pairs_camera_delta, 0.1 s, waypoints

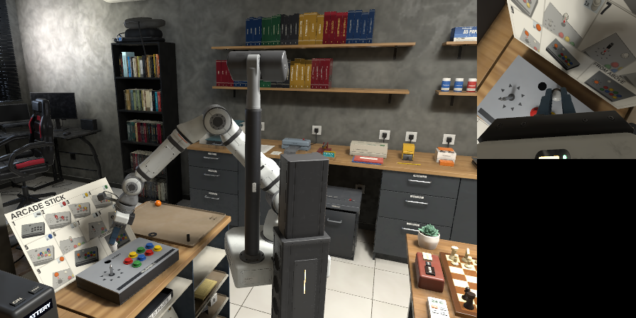R -458 292 1265, -39 91 16, -24 -27 93, 17. Base. Camera 1533, 0 -96 -27

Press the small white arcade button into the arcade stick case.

position x=-10 y=+19 z=-39 rotation rx=-0.5 ry=+0.0 rz=-0.1 grip=-17 | base forward=+0 left=+0 turn_left=+0.0
